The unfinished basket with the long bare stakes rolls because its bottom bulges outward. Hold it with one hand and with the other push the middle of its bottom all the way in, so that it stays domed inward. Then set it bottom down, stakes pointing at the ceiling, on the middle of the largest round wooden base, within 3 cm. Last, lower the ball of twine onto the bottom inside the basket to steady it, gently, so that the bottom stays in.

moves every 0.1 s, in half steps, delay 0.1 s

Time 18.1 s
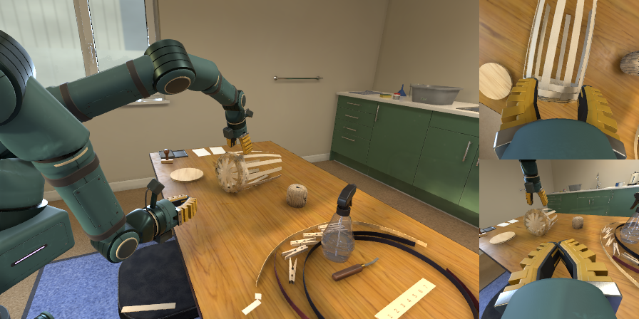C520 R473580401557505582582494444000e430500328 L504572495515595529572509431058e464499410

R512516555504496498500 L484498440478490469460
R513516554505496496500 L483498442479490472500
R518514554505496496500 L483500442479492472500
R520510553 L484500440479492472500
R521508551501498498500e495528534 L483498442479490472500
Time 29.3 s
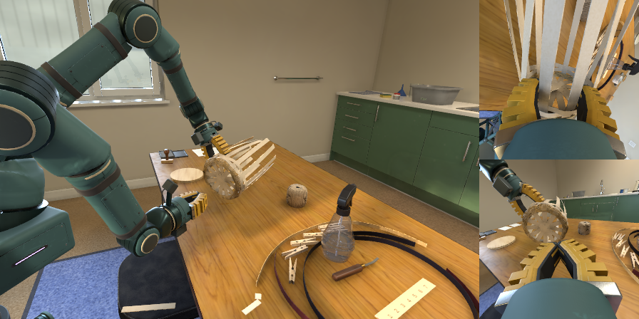C520 R476583410555499583583493445000e431510336 L485573471551582473560444444053e441474427

R472482417501510498500e500464456 L450504552532500477500
R476484429500510500500e499470462 L448504551529500477500
R483486444500508500500 L448506551529500477500
R489490464500506500500 L451506550529500477500
R495498481 L449506554532500477500
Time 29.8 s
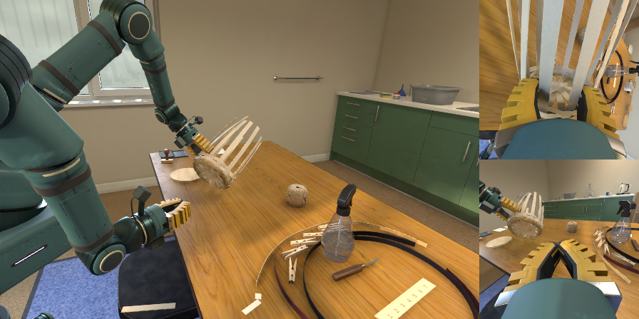C520 R470578392562498578578492438000e431500325 L472575485568573495549450429053e434472434

R499500495 L450504552530500476500
L448506551530500476500e501532535
L450506552530500476500
L450506552529500477500
L448504551530500476500
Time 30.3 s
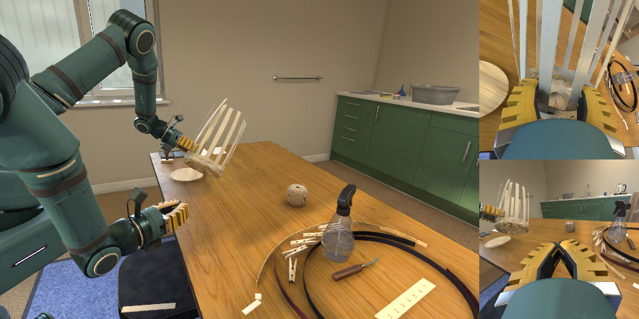C520 R469578390563499578578492437000e431500324 L458576499582555514539462416053e432479444

L449504549530500476500
L451506550529500477500
L451510550529500477500
L451516550530500476500
L449532549530500476500e480588555
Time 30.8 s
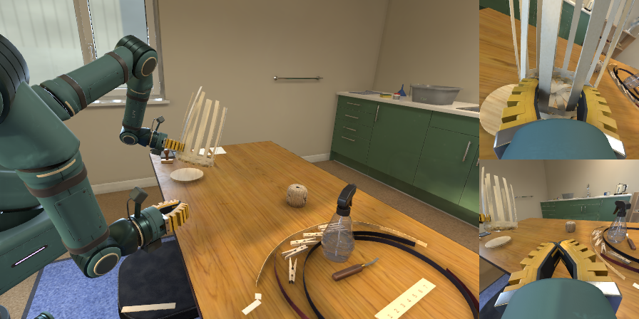C520 R469578390563499578578492437000e431500324 L444578513592530526533480408053e428494458

L449550549529500477500e464596560
L454564545526500478500e435588562
L457568542523498481500e416582558
L469554530517498487500e429562540
L480536519512500491500e449544524
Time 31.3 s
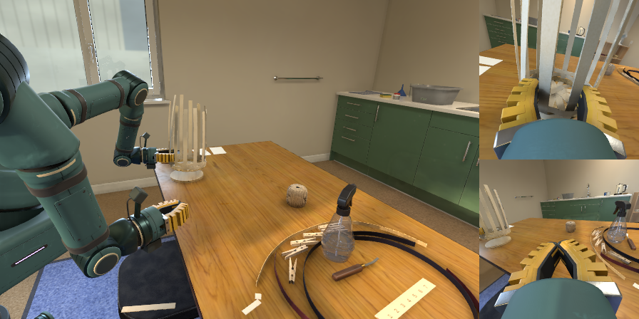C520 R469578390563499578578492437000e431500324 L431593525595504530531497405053e414518474

R501500498 L491520508e470522513
Le492502502
hold
L501500498500500500500
L500502500
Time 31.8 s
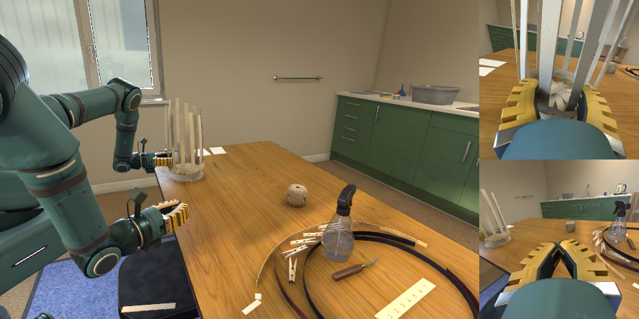C520 R469578390563499578578492437000e431500324 L429597527595500530530500405053e407524477

L500514500e491510504
L502526501e483516506
L500532500e483522506
L499526502
L500516500499500502500
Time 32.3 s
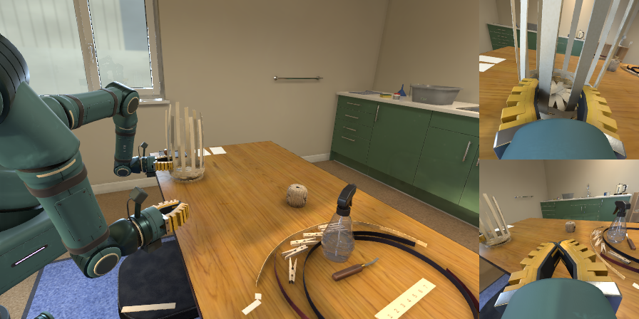C520 R469578390563499578578492437000e431500324 L429602527595500530530500405053e404527478

L500504500
hold
hold
L500502500500500500510
L500502500500500500505
hold
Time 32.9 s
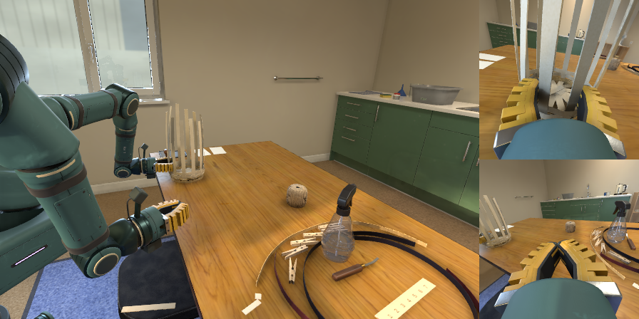C520 R469578390563499578578492437000e431500324 L429603527595500530530500405053e404528479

hold
hold
hold
hold
hold
L497494498
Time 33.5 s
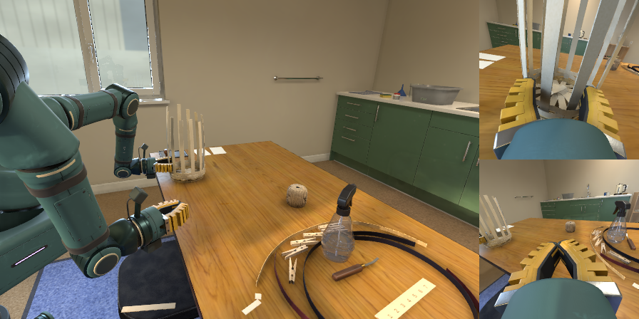C520 R469578390563499578578492437000e431500324 L429603527595501530530499405062e404529479

L489486496
L470484492
L450488483e461482508
L434488467501500503500e445466508
L432482450499500506500e451460504
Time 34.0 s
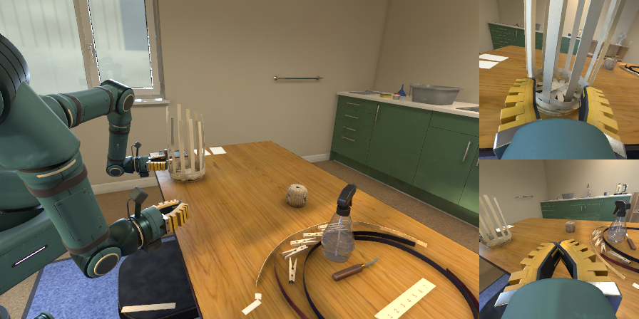C520 R469578390563499578578492437000e431500324 L421600524595501531531500405063e400525479

L452478427497500510500e480448495
L478476409494500515500
L508474405493498517500
L534472409492498518500
L564474421492500518500
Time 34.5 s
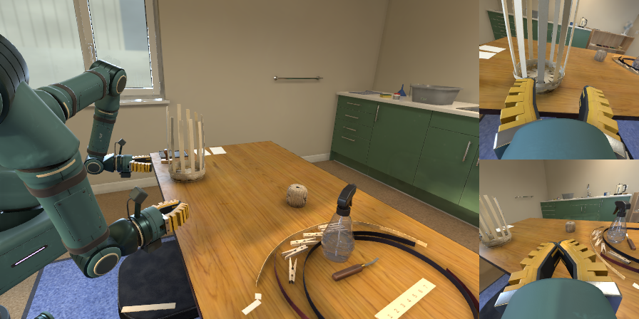C520 R469578390563499578578492437000e431500324 L414594502594514533533499406063e396510477

L582476437493500517500
L592480451495500518500
L599482460494500519525
L603488469492498518500
L603494476493498517500
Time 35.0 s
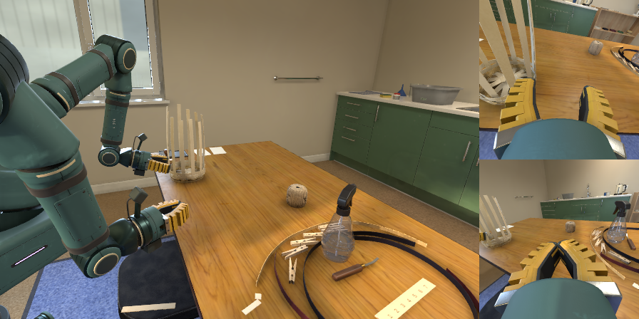C520 R469578390563498578578492437000e431500324 L438588488589532532534499406063e410492467

L606498480493498517500
L605502482493498517500
L602504482495498518500
L603502485494498519500
L603502485492498518500
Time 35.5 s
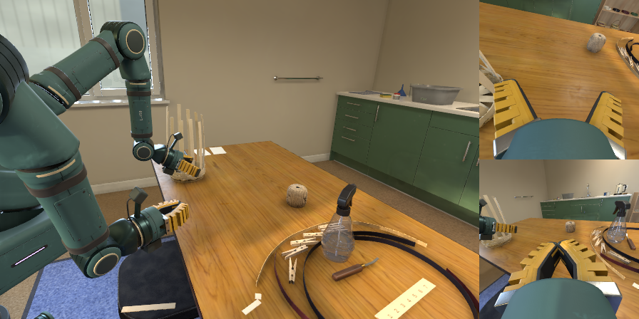C520 R469578390563499578578492437000e431500324 L466589483582547531536499407087e422483455

L604502483493498517500
L605502482495498518500
L604504483494498519500
L604504483494498519500
L604502483493496517500
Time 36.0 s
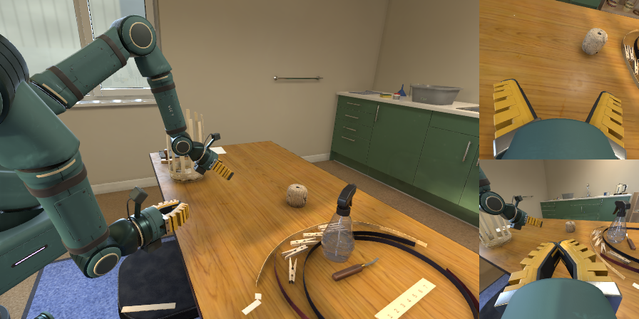C520 R469578390563499578578492437000e431500324 L495590478573562529538499407087e432481446

L606502484493496517500e556518458
L603504485495498518500e562526452
L605504482495498518500e556534458
L604504483494498519500e543544481
L606502484494498519500e530556508
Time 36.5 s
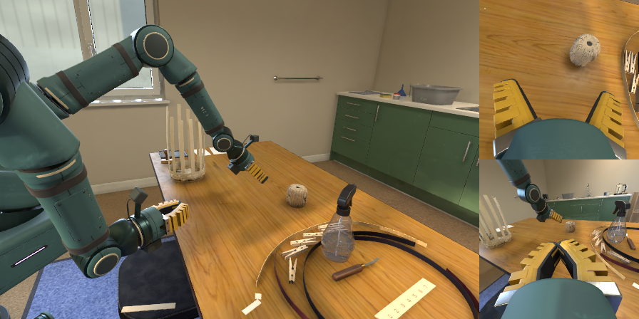C520 R469578390563499578578492437000e431500324 L524591474561575525540499408087e446488436

L599502488496498516500
L593504491495498513500
L581504491495498513500
L558502492496498511500
L536500493
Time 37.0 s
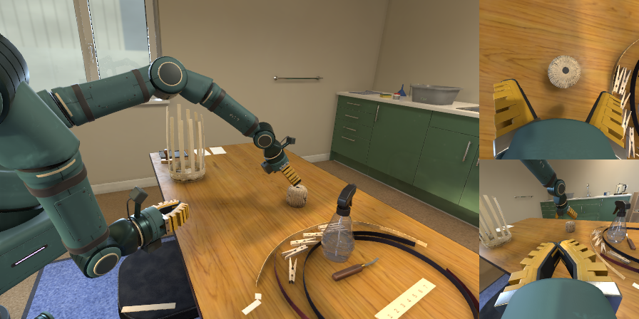C520 R469578390563499578578492437000e431500324 L549592470548585522542500409087e454507439

L517500498499500502500
L507500500
hold
L503500499
hold
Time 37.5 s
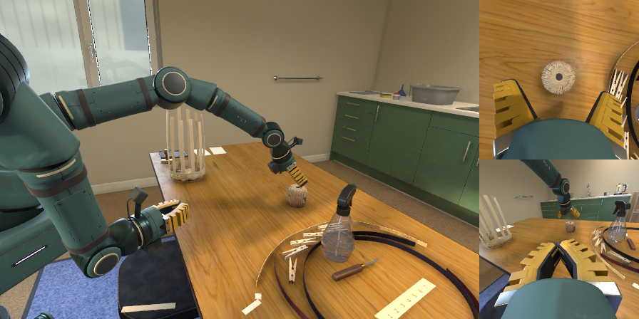C520 R469578390563499578578492437000e431500324 L553592470547586522542500409087e457513438

hold
L509522505
L516544509499500502500
L520554509
L522544510
L518538508
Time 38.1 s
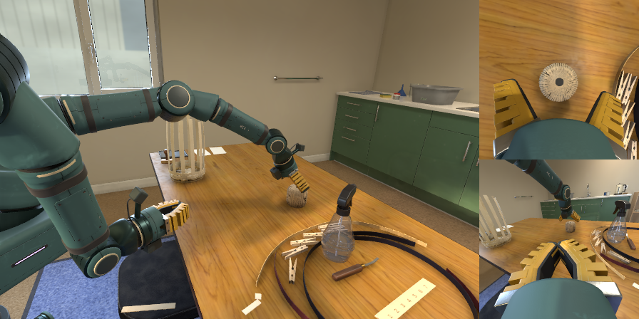C520 R469578390563499578578492437000e431500324 L556599471546586521542500409087e459524437

L516530509
L509518505
L503506502
hold
L501502498500500500467
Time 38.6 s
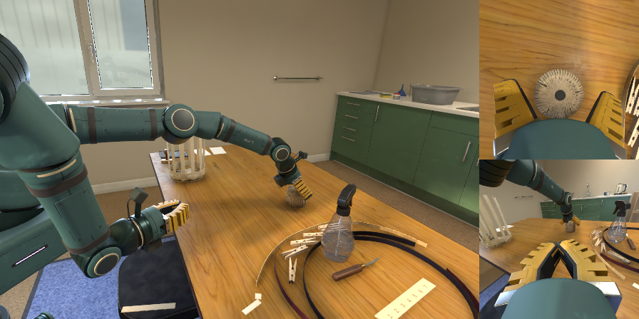C520 R469578390563499578578492437000e431500324 L559605473546586521542500409087e461537434

L500500500
hold
hold
hold
hold
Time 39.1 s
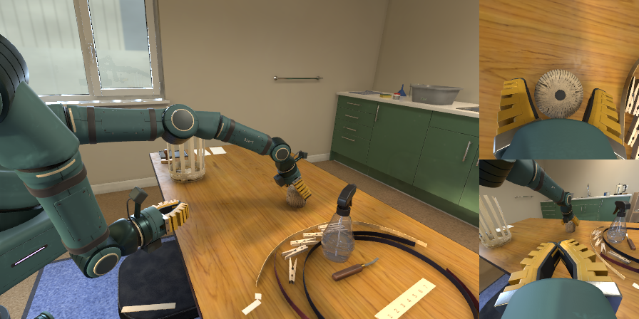C520 R469578390563499578578492437000e431500324 L559605473546586521542500409067e461537434

hold
hold
L493472496500500500492
L485440494500498500500
L470412504498492499500
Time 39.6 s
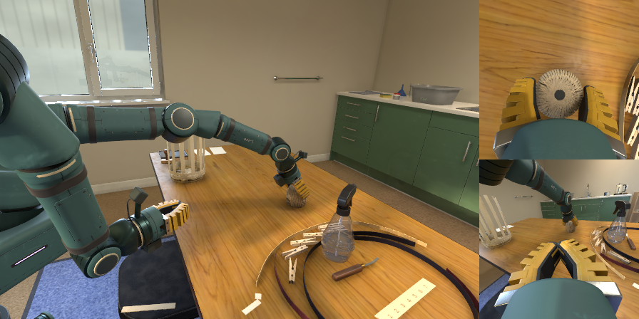C520 R469578390563499578578492437000e431500324 L559604472546586521542500409062e461534435

L455410511497484501500
L443420523497474501500
L434430531495466501500
L431436536495464501500
L433440537495464501500
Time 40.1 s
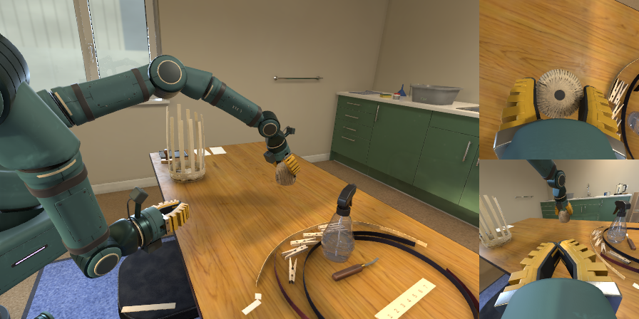C520 R469578390563499578578492437000e431500324 L546582476542587527558498419062e453504439

L433440537495462501500
L433440537495464501500
L434440538495464501500
L434442538495464501500
L434440538495462501500
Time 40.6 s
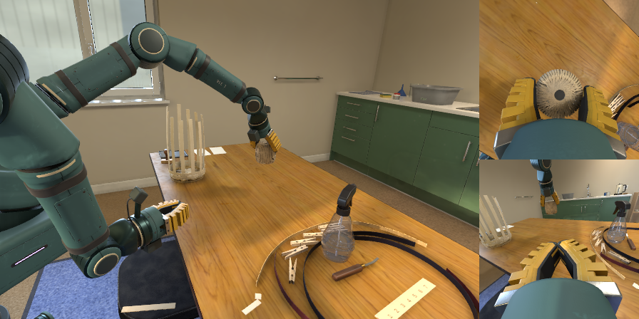C520 R469578390563498578578492437000e431500324 L527566487531588535582494443062e442486439

L434440536495462501500
L433440537495462501500
L433440537496462500500
L434440536496464500500
L433440537495464501500
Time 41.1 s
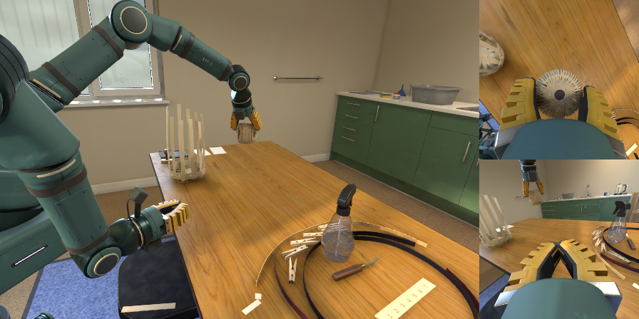C520 R469578390563499578578492437000e431500324 L509550497517590540596492475062e433474438

L434442538495464501500
L434442538495464501500
L434440536495464501500
L433440537496462500500
L435446537496464500500
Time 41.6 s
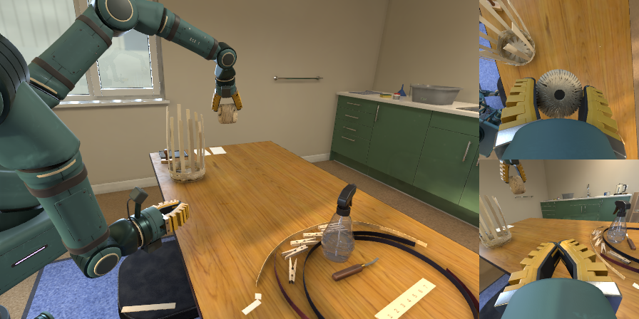C520 R469578390563499578578492437000e431500324 L490534507503592539599493509062e424468438

L435452537495464501500
L435458537495464501500
L435468537495464501500
L438478536495464501500e486506520
L441486535496464500500e485510526
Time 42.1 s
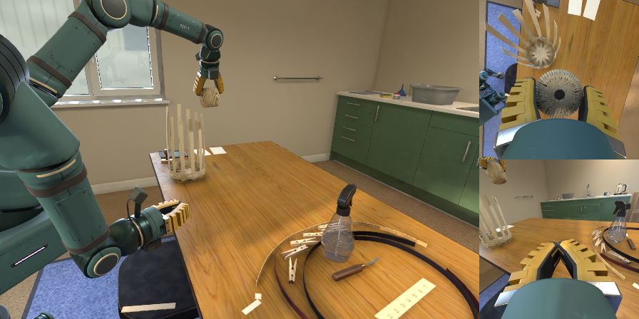C520 R469578390563499578578492437000e431500324 L472521517490594533590494543062e419466439

L441492535496464500500e484514528
L443496534495464501500e484520532
L440498537495464501500e482522536
L440498537496466500500e483522534
L443498534496466500500e482524536
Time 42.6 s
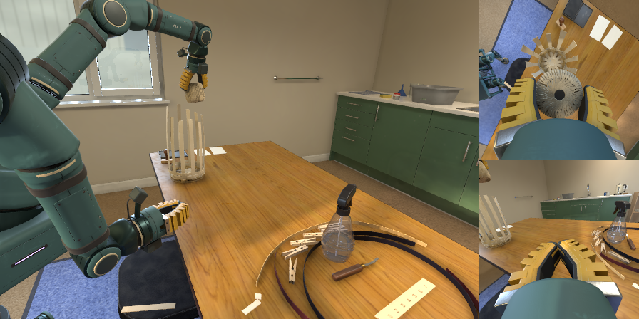C520 R469578390563499578578492437000e431500324 L456519526480595523570497571062e415470448

L451496529497470501500e483524534
L465498521497478501500e488520525
L479500513497486501500e493514517
L487500506499492502500e494508510
hold
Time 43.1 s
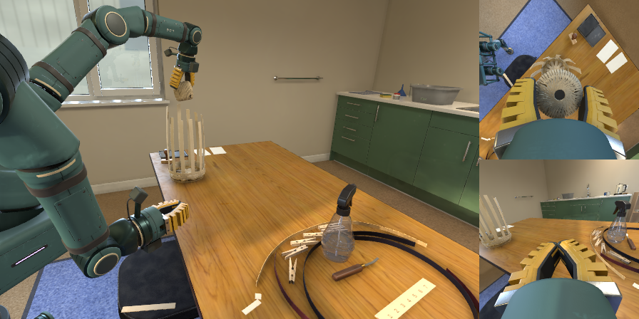C520 R469578390563499578578492437000e431500324 L445519533476596515551500586062e411476455

L497500501
L500498500500500500500
hold
hold
L500528500
L500558500
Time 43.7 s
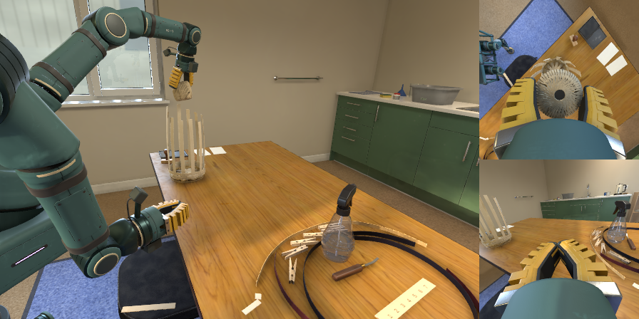C520 R469578390563499578578492437000e431500324 L444519534475596514550500587062e410476456

L500578500
L500586500
L500588500
L500588500
L500586500
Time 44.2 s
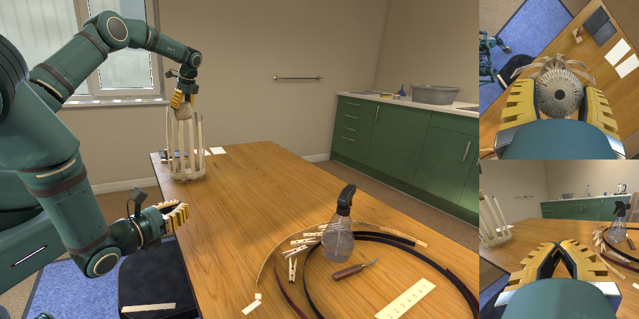C520 R469578390563499578578492437000e431500324 L444542534475596514550500587062e410478457

L500584500
L500580500
L498580499
L501578498
L501580498
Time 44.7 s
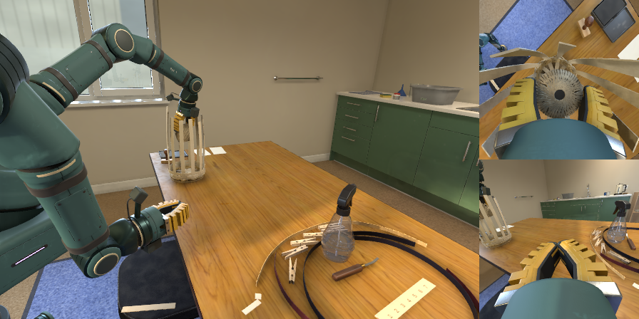C520 R469578390563499578578492437000e431500324 L443565534475596514550500587062e412485462

L500578500
L497572501
L497568501498498499500
L497564501e492540523
L497552501499500497500e484532521
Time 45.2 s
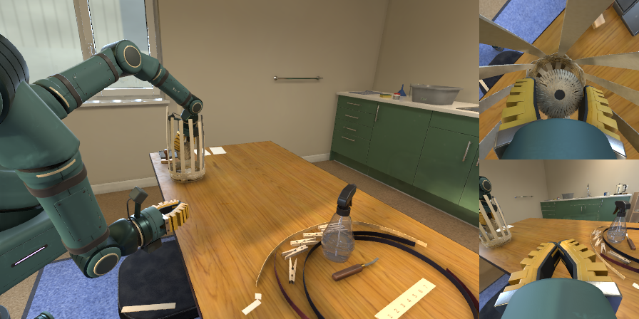C520 R469578390563499578578492437000e431500324 L443586534475596513549501587062e414495467

L496540500498500496500
L498528499
L498522499
L498522499
L499520502498500499516
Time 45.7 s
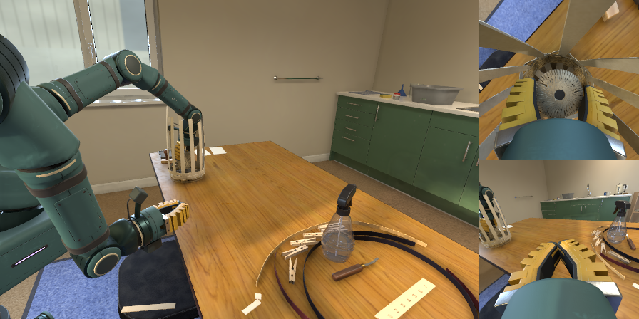C520 R469578390563499578578492437000e431500324 L443595534476596512549501587062e413502470

L499512502
hold
hold
hold
hold
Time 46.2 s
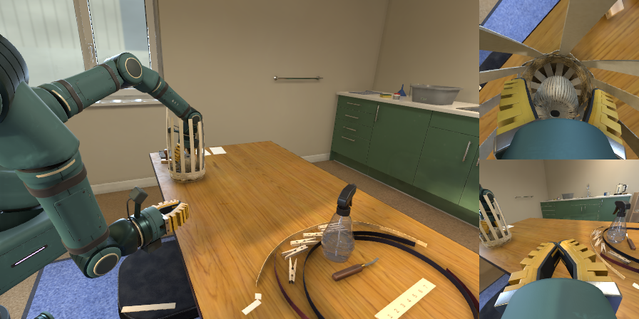C520 R469578390563499578578492437000e431500324 L442597534477597511549502587077e413504471

hold
hold
hold
hold
hold
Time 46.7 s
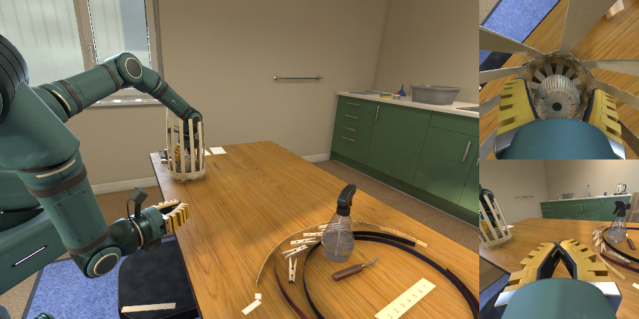C520 R469578390563499578578492437000e431500324 L442597534477597511549502587077e413504471

L503476499502500501500
L503452499
L504436500503500502500
L503430499503500502500
L504416498
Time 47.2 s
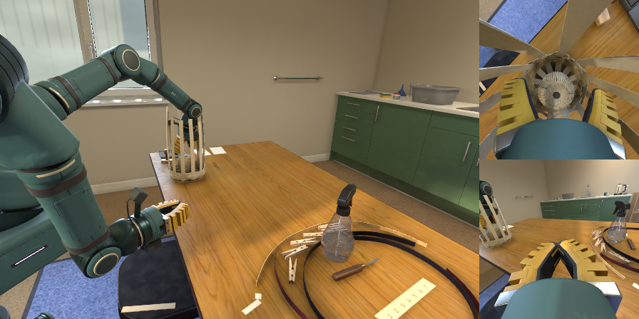C520 R469578390563499578578492437000e431500324 L443587534476596513549500587077e412498469

L503402499502500501500
L502394501
L502390501
L500390500
L498392499
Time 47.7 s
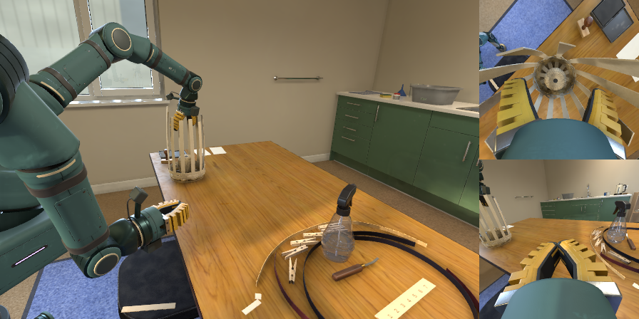C520 R469578390563499578578492437000e431500324 L444559534475596515549499587077e410485462

L500392500
L501394494
L495418465
L488444433
L484474408
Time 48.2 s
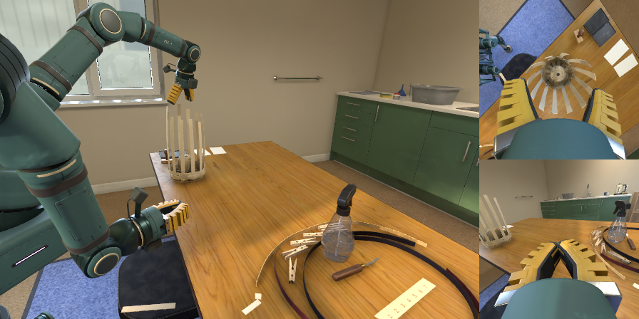C520 R469578390563499578578492437000e431500324 L443533529475596515549499587077e408474455

L482494398
L480504394
L481504392
L482502398
L485502409
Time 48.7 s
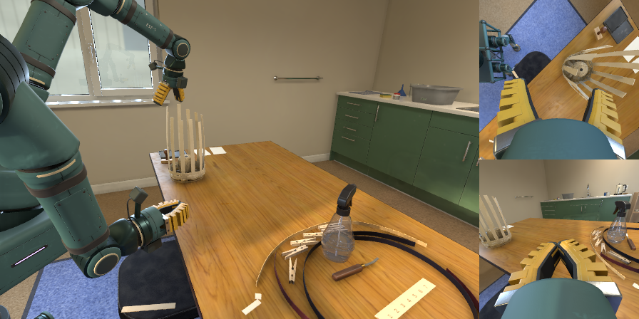C520 R469578390563498578578492437000e431500324 L438531500475596515549499587077e401455434

L489504431
L492502458
L496502479
hold
hold
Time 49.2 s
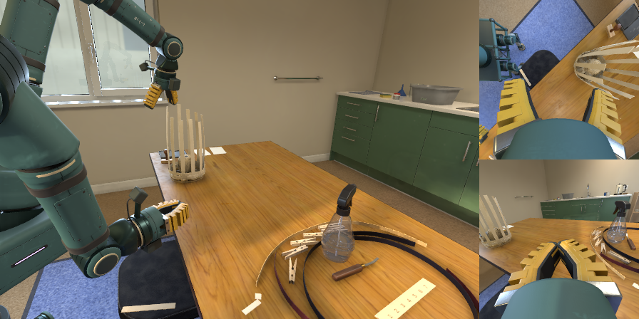C520 R469578390563499578578492437000e431500324 L435531487475596515549499587077e397449422

hold
hold
L500530500498500499510
L502564501498498496500
L501590503498494496500
L501602503499494495500
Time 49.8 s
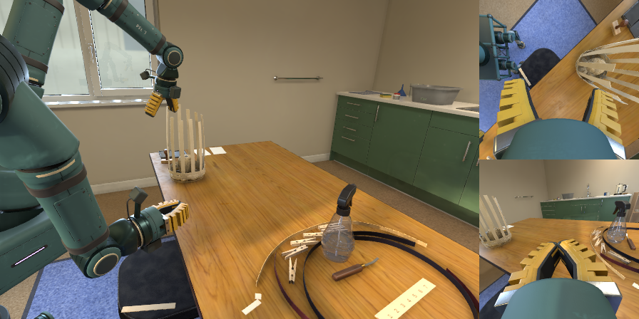C520 R469578390563499578578492437000e431500324 L436541487477596513548500588077e398450425

L501604503499494495500
L499608502499494495500e514538561
L499606502499494495500e513542563
L499608502500494493500e517548563
L502606501498492492500
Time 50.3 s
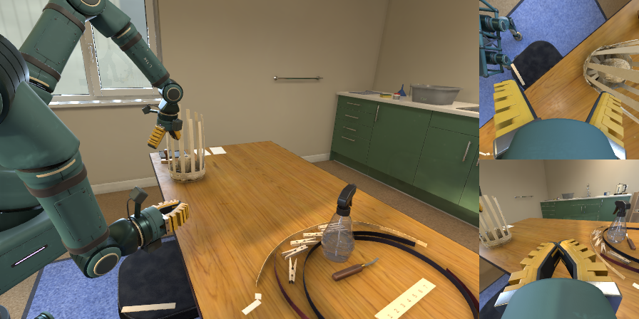C520 R469578390563499578578492437000e431500324 L436570488480598510543500590087e403460441

L502606501496490491500
L501606503496486486500
L499606502496482484500
L499600502495480481500
L501596503493480480500
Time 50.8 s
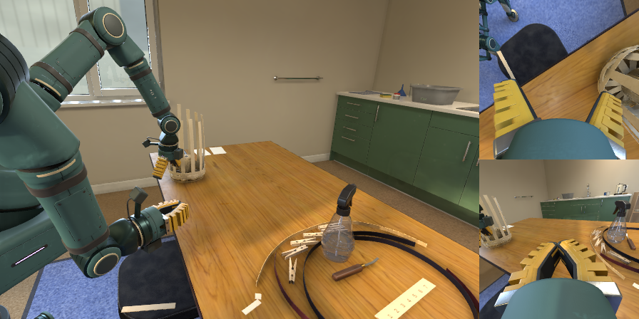C520 R469578390563499578578492437000e431500324 L436599488491599504531499595087e408476457

L501580503495484485500
L499560502498490492500
L502544501
L500536500
L500522500
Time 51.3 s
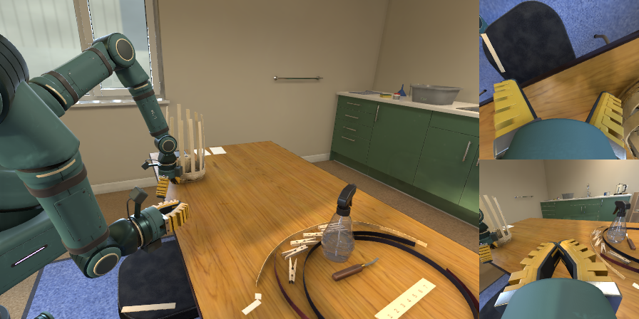C520 R469578390563499578578492437000e431500324 L436617489500600500521500598087e409491466

hold
hold
hold
hold
L503500511
L504500521
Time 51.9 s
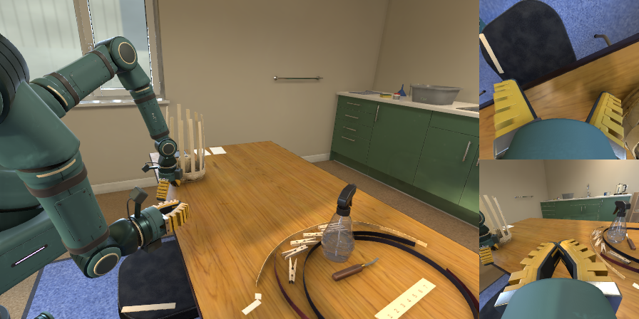C520 R469578390563499578578492437000e431500324 L436619489500600500521500598087e410493467

L505500524
L505500524
L505500524
L504500525
L506500526
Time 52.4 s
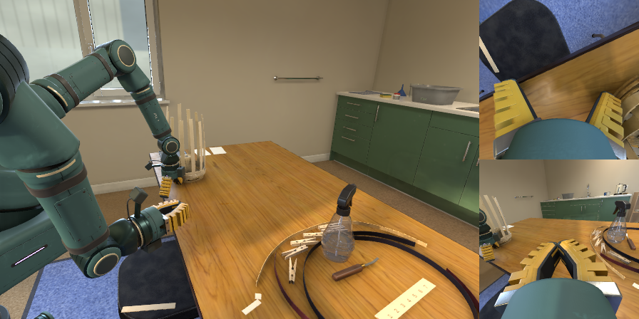C520 R469578390563499578578492437000e431500324 L437619495500600500521500598087e408495469

L506500529e484516512
L509500537e477522517
L508500546e476526518
L510500547
L510500547
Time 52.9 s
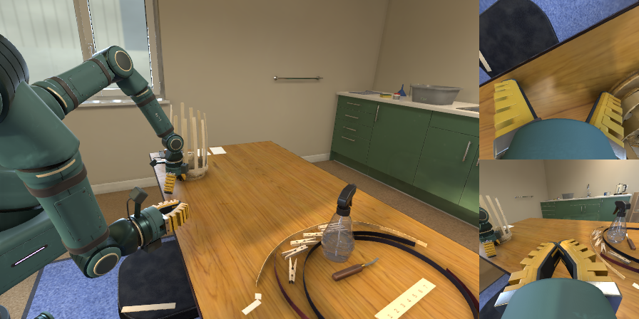C520 R469578390563499578578492437000e431500324 L439619504499600500521500598087e404500473

L510500547
L511500550
L512500548
L511500545
L510500547
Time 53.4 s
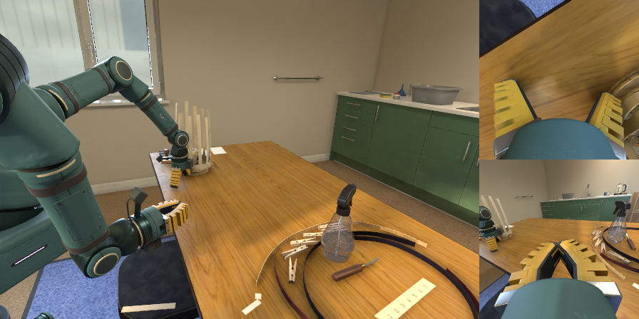C520 R469578390563499578578492437000e431500324 L442619517500600500521500598087e402508476

L509500549
L512500548e497542510
L511500545e494546510
L507500541
L507500536
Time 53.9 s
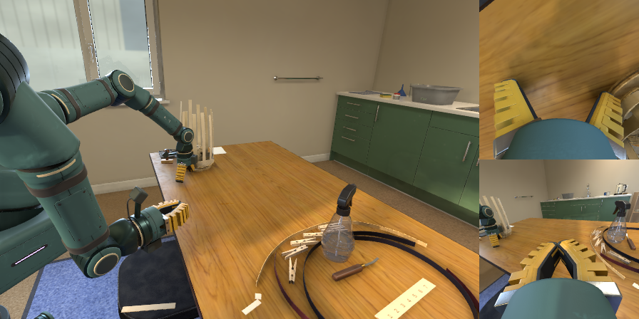C520 R469578390563499578578492437000e431500324 L445619530500600500521500598087e402519478

L504500521
hold
L500500500
hold
L500498496
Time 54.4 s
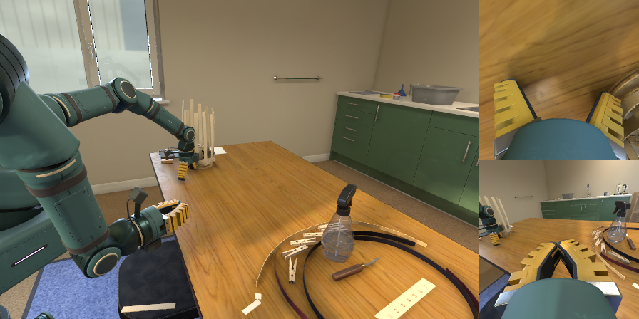C520 R469578390563499578578492437000e431500324 L445619535500600500521500598087e403524479

L498488476
L498478451501502498500
L519464435507508495500
L541456432512514491500
L558450432515516490500
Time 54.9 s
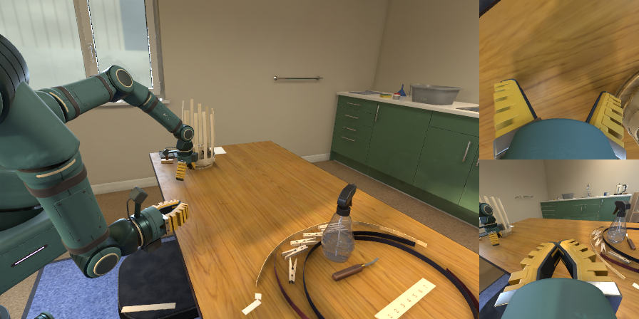C520 R469578390563498578578492437000e431500324 L447615526501600503523497597087e402512477

L563450435515518490500
L564450437516518488500
L564452437516518488500
L566450437516518488500
L563454439515516490500
